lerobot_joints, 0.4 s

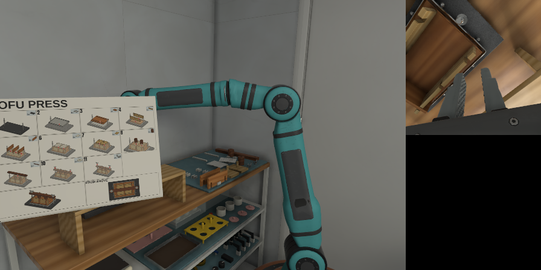R joints -37 8 88 0 84 -119, 606 405 164, 0 0 -100, -42 -91 0, 22. Base. Camera -340 890 489, 73 -65 -22, -66 -75 1
{"j1.pos": -36.5, "j2.pos": 7.9, "j3.pos": 88.1, "j4.pos": 0.3, "j5.pos": 83.8, "j6.pos": -118.6, "grip.pos": 20, "forward.pos": 0.0, "left.pos": 0.0, "turn_left.pos": 0.0}

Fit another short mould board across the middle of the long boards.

{"j1.pos": -30.3, "j2.pos": -0.5, "j3.pos": 100.0, "j4.pos": 0.2, "j5.pos": 80.2, "j6.pos": -105.8, "grip.pos": 21, "forward.pos": -0.1, "left.pos": 0.0, "turn_left.pos": 0.0}
